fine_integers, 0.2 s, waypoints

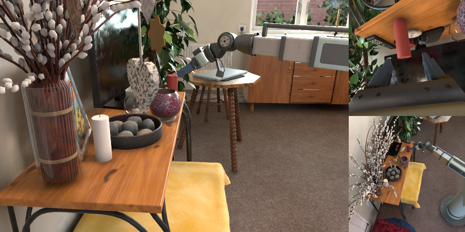R 790 -380 142, 76 -30 -57, 36 93 -2, 68. Camera 723 825 377, 9 -94 -34, -100 -9 -1
79023,-38030,14243,3851,21553,-2308,6816

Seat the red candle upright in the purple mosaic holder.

78966,-38803,14179,4198,21463,-2243,6816
